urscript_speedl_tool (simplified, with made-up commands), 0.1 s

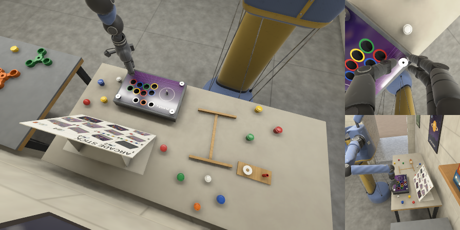R -233 678 565, 0 100 1, -33 -1 94, 28, tips 0 -26 176, 15 24 178, -15 25 178. Base. Camera 765, -1 92 40, 100 1 0

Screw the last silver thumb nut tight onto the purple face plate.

speedl(in_tool([0.005, 0.001, 0.004, -0.03, 0.01, -1.73]), a=5)
rq_move(208)
set_thumb([0.000, 0.000, 0.000])
set_index([0.000, 0.000, 0.000])
set_middle([0.000, 0.000, 0.000])
set_base([0.000, 0.000, 0.00])
